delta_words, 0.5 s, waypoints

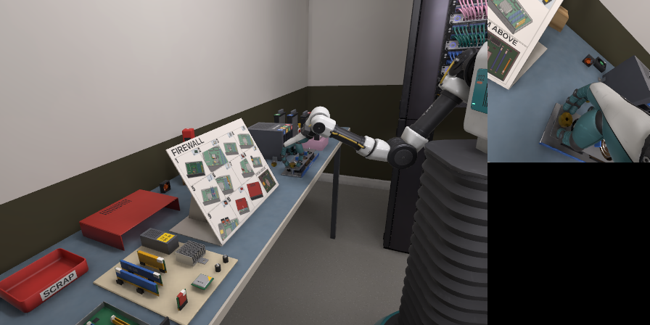R 179 425 1126, -1 100 -1, -86 0 50, 34, tips 15 22 124, 23 71 125, 6 72 125, -10 41 65, -21 39 59. Base. Camera 479, -2 34 94, 100 6 0

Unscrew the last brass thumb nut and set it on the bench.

R left 1 cw 67 tipright 1 close 10t500505500i500496500m500495500r500500500l500500500 B500500500
